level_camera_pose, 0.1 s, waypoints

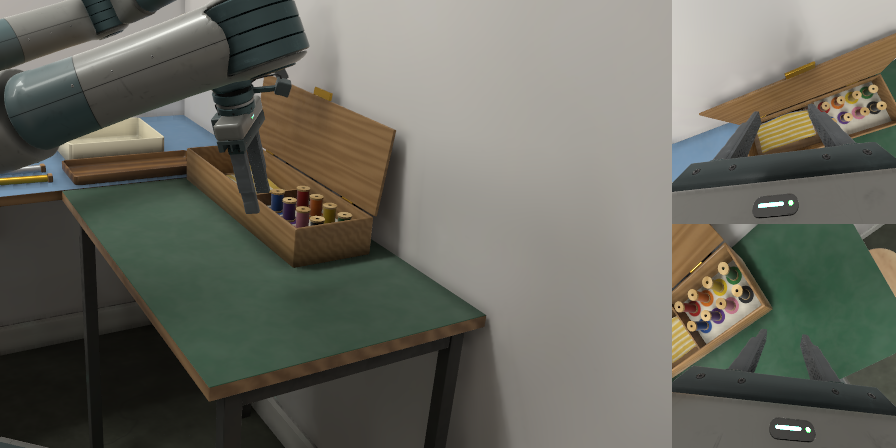R -104 458 1253, 23 96 14, -15 18 -97, 63. L -110 304 1664, 42 87 25, 34 11 -93, 88. Base. Camera 1382, 3 37 93, 100 -8 0
R474615563523596514485518403063 L472576666542587525534511407088 B500500500

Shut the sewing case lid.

R475615557522596514486517403063 L479575664544586526542507409091
